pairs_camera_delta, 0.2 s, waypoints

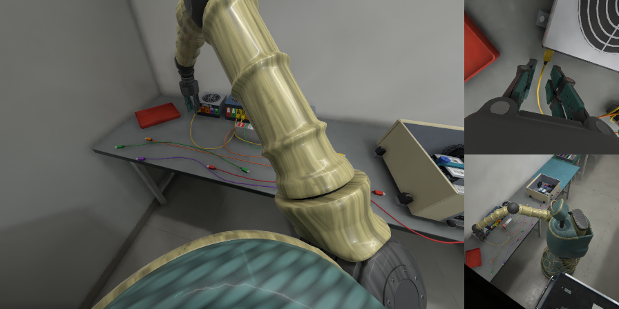R -216 -262 871, 0 69 72, 96 19 -19, 29. Base. Head -27 46. Camera 527, 0 -69 -72

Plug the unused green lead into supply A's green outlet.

position x=-92 y=+47 z=-65 rotation rx=+0.1 ry=-25.6 rz=-26.5 | base forward=+0 left=+0 turn_left=+0.0 | head pan=+0.2 tilt=+0.0
